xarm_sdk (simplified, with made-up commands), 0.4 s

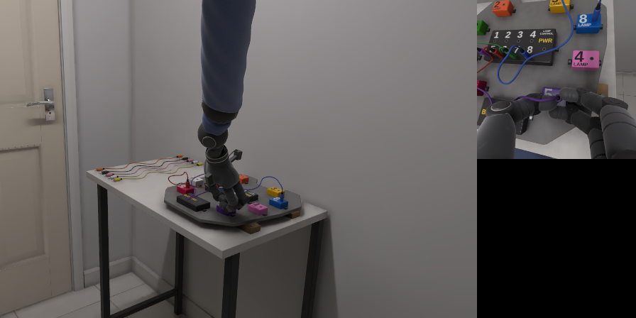R 588 -607 876, 46 2 -89, -31 -93 -18, 0, tips 0 -10 157, 15 13 160, -15 -1 155. Base. Camera -453 -1096 1335, 88 39 -27, 42 -91 6
arm.set_servo_cartesian([588.5, -607.5, 875.7, -168.6, -24.9, -23.0])
arm.set_gripper_position(0)
arm.move_thumb(0.0, -10.3, 156.6)
arm.move_index(15.2, 13.1, 159.8)
arm.move_middle(-15.2, -1.3, 155.3)
base.move(0.0, 0.0, 0.0)

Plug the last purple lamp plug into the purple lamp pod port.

arm.set_servo_cartesian([584.1, -608.1, 860.2, -170.0, -21.4, -22.5])
arm.move_thumb(0.0, 11.3, 141.2)
arm.move_index(15.2, -11.8, 146.4)
arm.move_middle(-15.2, -10.9, 148.0)
